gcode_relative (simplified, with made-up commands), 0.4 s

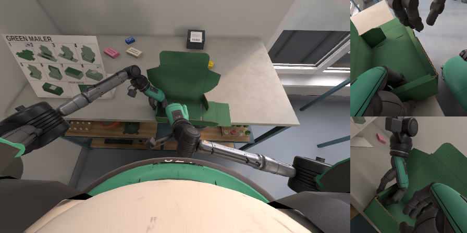R 335 28 894, 31 8 -95, 91 26 32, 13, tips 15 35 123, 20 63 124, 4 64 125, -13 65 122, -28 68 109. L 422 109 803, -25 9 -96, -3 99 10, 3, tips 15 -46 123, 22 -63 123, 5 -66 123, -12 -67 121, -27 -68 109. Base. Head 2 60. Camera 80 2 1385, 47 2 -88, 4 -100 0

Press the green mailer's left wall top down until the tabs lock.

T1 G91 G1 X4.1 Y53.0 Z-27.1 A1.5 B-6.1 C-12.2 S20.8
T1 M100 (thumb) -1.5 -13.7 3.4
T1 M100 (index) 0.2 6.3 1.4
T1 M100 (middle) -0.7 3.2 1.5
T2 G91 G1 X0.0 Y0.0 Z0.0 A0.0 B0.0 C0.0 S0.3
